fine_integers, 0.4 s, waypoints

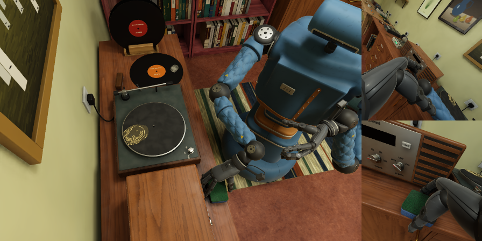R 740 -84 26, 36 14 -92, 65 -75 13, 89, tips 17 -7 124, 28 96 126, 6 100 125, -17 101 121. L 522 19 251, 35 -91 -22, -93 -37 3, 96, tips 17 13 122, 29 -106 123, 6 -107 125, -18 -107 121. Camera 1047 -80 923, -46 -29 -84, -57 82 3
74003,-8431,2553,-28688,-11130,-6118,8900,1693,-731,12361,2803,9602,12645,560,10036,12453,-1744,10089,12109,52159,1866,25146,16774,-11096,13139,9600,1684,1261,12196,2905,-10595,12350,560,-10686,12460,-1800,-10704,12098

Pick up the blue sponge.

74121,-8562,2553,-28686,-11134,-6119,8905,1693,-667,12319,2855,10015,12512,560,9953,12454,-1760,10066,12113,52158,1930,25086,16774,-11102,13146,9600,1683,1261,12197,2905,-10594,12350,560,-10686,12460,-1800,-10705,12098
